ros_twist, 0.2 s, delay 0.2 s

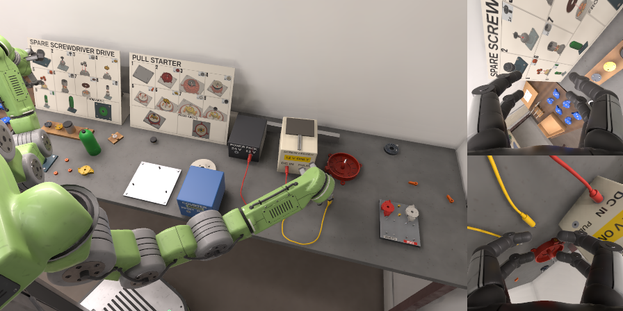R 710 -412 61, 57 15 -81, 37 83 41, 35, tips 18 -26 131, 18 25 130, -18 25 130, -18 -25 130. L 384 637 246, 38 49 -79, -49 -62 -62, 75, tips 18 46 147, 18 -45 147, -18 -46 147, -18 45 147. Base. Camera 80 -572 981, 48 39 -79, 62 -79 -2

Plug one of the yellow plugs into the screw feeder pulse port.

right_twist: {linear: {x: -0.013, y: -0.002, z: 0.001}, angular: {x: 1.19, y: -0.05, z: -1.68}}
right_gripper: {position: 0.035}
right_thumb: {thumb_x: 0.000, thumb_y: 0.000, thumb_z: 0.000}
right_index: {index_x: 0.000, index_y: 0.000, index_z: 0.000}
right_middle: {middle_x: 0.000, middle_y: 0.000, middle_z: 0.000}
right_ring: {ring_x: 0.000, ring_y: 0.000, ring_z: 0.000}
left_twist: {linear: {x: 0.000, y: 0.000, z: 0.000}, angular: {x: 0.00, y: 0.00, z: 0.00}}
left_gripper: {position: 0.076}
left_thumb: {thumb_x: 0.000, thumb_y: 0.000, thumb_z: 0.000}
left_index: {index_x: 0.000, index_y: 0.000, index_z: 0.000}
left_middle: {middle_x: 0.000, middle_y: 0.000, middle_z: 0.000}
left_ring: {ring_x: 0.000, ring_y: 0.000, ring_z: 0.000}
cmd_vel: {linear: {x: 0.000, y: 0.000}, angular: {z: 0.00}}
